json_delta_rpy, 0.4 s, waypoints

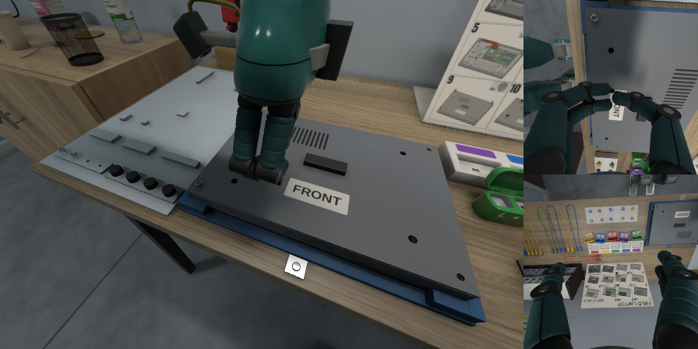R 398 -388 484, 0 0 -100, 0 100 0, 126, tips 0 -75 146, 12 74 147, -12 74 147. L 325 74 79, -4 1 -100, 100 0 -4, 0, tips 0 10 130, 12 -8 131, -12 -5 130. Base. Head 22 49. Camera 179 29 237, 61 24 -75, 37 -93 0

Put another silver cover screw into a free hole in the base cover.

{"right": {"position": {"x": -0.1, "y": -0.1, "z": 0.1}, "rotation": {"roll": 0.2, "pitch": -0.1, "yaw": 0.0}}, "left": {"position": {"x": -20.1, "y": -144.0, "z": -1.5}, "rotation": {"roll": -0.3, "pitch": -0.1, "yaw": 0.0}, "thumb": {"thumb_x": 0.0, "thumb_y": -2.3, "thumb_z": -1.9}, "index": {"index_x": 0.0, "index_y": 4.2, "index_z": -2.5}, "middle": {"middle_x": 0.0, "middle_y": 0.1, "middle_z": 0.1}}}
